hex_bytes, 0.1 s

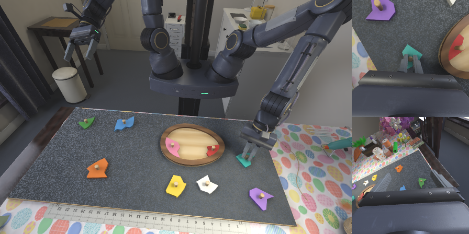R -365 298 613, -16 52 -84, -91 25 32, 110. L 292 556 350, -17 95 -27, -84 0 54, 13. Base. Camera 593, 2 71 71, 100 -3 0

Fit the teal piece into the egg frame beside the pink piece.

8008008008008008000008118017CF800800800FFF800800800
